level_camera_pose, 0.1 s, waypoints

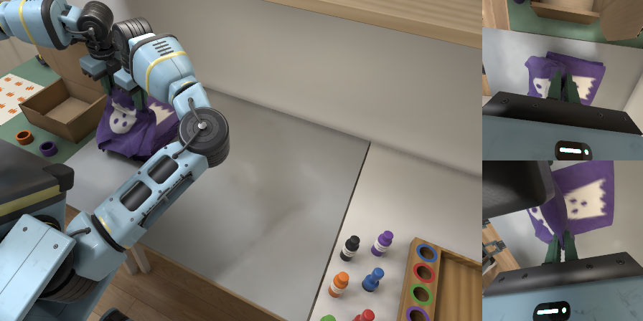R -266 567 720, -14 99 9, 54 0 84, 8. L -365 564 780, -14 99 9, 55 0 84, 8. Base. Camera 743, 1 74 67, 100 -2 0
R433642430486599509554500584008 L409641445486599509555500584008 B500500500

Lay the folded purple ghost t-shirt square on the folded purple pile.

R436645434489599507554500584004 L411645449489599507554500584000
